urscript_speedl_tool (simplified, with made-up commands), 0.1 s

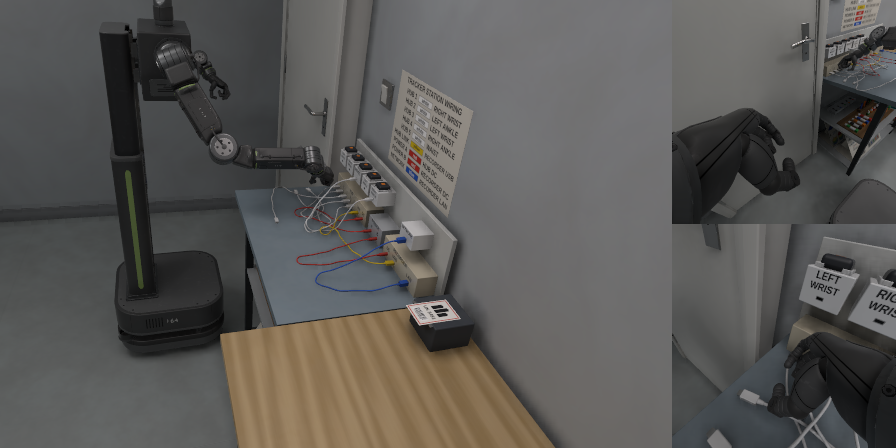R 12 795 1699, -26 87 41, 85 0 53, 14, tips 14 21 91, 14 58 91, 5 36 63, -8 33 56, -18 33 50. L -454 662 2176, 3 85 -53, -100 0 -6, 11, tips 14 -23 90, 14 -56 91, 5 -36 62, -9 -34 56, -18 -33 50. Base. Camera 843, 5 49 87, 100 -10 0

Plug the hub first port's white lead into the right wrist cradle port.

right: speedl(in_tool([0.001, -0.006, 0.014, 0.00, 0.00, 0.00]), a=5)
right: rq_move(211)
right: set_thumb([0.000, 0.000, 0.000])
right: set_index([0.000, 0.000, 0.000])
right: set_middle([0.000, 0.000, 0.000])
right: set_ring([0.000, 0.000, 0.000])
right: set_little([0.000, 0.000, 0.000])
left: speedl(in_tool([0.000, 0.000, 0.000, 0.00, 0.00, 0.00]), a=5)
left: rq_move(222)
left: set_thumb([0.000, 0.000, 0.000])
left: set_index([0.000, 0.000, 0.000])
left: set_middle([0.000, 0.000, 0.000])
left: set_ring([0.000, 0.000, 0.000])
left: set_little([0.000, 0.000, 0.000])
set_base([0.000, 0.000, 0.00])
